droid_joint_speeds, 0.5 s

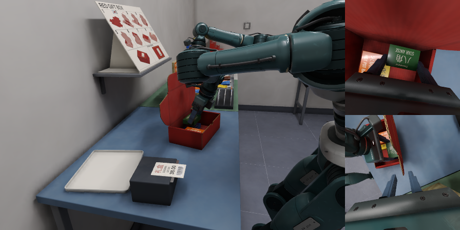R joints 78 27 -63 71 89 -95 -52, 560 -112 225, -3 34 -94, 100 8 -1, 32. L joints 82 13 -105 93 55 -74 94, 496 7 67, 41 3 -91, 8 -100 0, 78. Torso joints 420. Base. Camera 67 802 453, 53 -76 -38, -83 -55 -4

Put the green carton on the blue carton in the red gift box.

[0.00, 0.00, 0.00, 0.00, 0.00, 0.00, 0.00, 0.71, -0.08, -0.01, -0.03, -0.06, -0.07, 0.06, -0.01, 0.21, 0.000, 0.000, 0.000, 0.000]
